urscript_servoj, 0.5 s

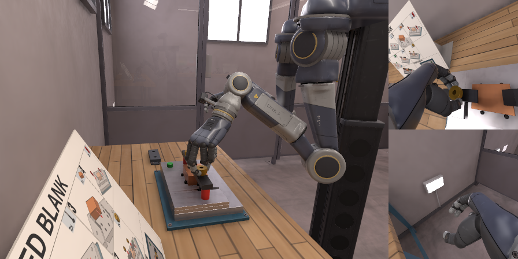R joints 92 18 -40 98 52 -78 4, 422 -442 938, 36 50 -79, 82 -58 0, 42, tips 15 18 124, 24 75 125, 6 75 125, -10 40 66, -21 39 59. L joints -47 -8 47 129 -25 -101 46, 346 306 932, -1 0 -100, -57 -82 0, 25, tips 16 -27 124, 23 -67 125, 6 -66 125, -10 -40 63, -21 -39 57. Torso joints 630. Base. Camera 252 925 1212, 18 -95 -27, -98 -19 3
servoj([1.5994, 0.3217, -0.6939, 1.7138, 0.9059, -1.3670, 0.0626]) # right
rq_move(144) # right
set_thumb([0.015, 0.018, 0.124]) # right
set_index([0.024, 0.075, 0.125]) # right
set_middle([0.006, 0.075, 0.125]) # right
set_ring([-0.010, 0.040, 0.066]) # right
set_little([-0.021, 0.039, 0.059]) # right
servoj([-0.8153, -0.1349, 0.8175, 2.2599, -0.4411, -1.7670, 0.8099]) # left
rq_move(189) # left
set_thumb([0.016, -0.027, 0.124]) # left
set_index([0.023, -0.067, 0.125]) # left
set_middle([0.006, -0.066, 0.125]) # left
set_ring([-0.010, -0.040, 0.063]) # left
set_little([-0.021, -0.039, 0.057]) # left
set_torso([0.630])
set_base([0.000, 0.000, 0.0000])

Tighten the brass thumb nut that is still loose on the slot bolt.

servoj([1.5979, 0.3215, -0.6948, 1.7127, 0.9039, -1.3647, 0.0632]) # right
set_index([0.023, 0.076, 0.125]) # right
set_ring([-0.010, 0.040, 0.065]) # right
set_little([-0.022, 0.039, 0.059]) # right
servoj([-0.8635, -0.4493, 1.2799, 2.2497, 0.6097, -1.4280, -0.1757]) # left
rq_move(230) # left
set_thumb([0.015, -0.042, 0.120]) # left
set_index([0.022, -0.059, 0.123]) # left
set_middle([0.006, -0.057, 0.122]) # left
set_ring([-0.010, -0.040, 0.059]) # left
set_little([-0.021, -0.040, 0.053]) # left
set_base([0.000, 0.000, -0.0003])
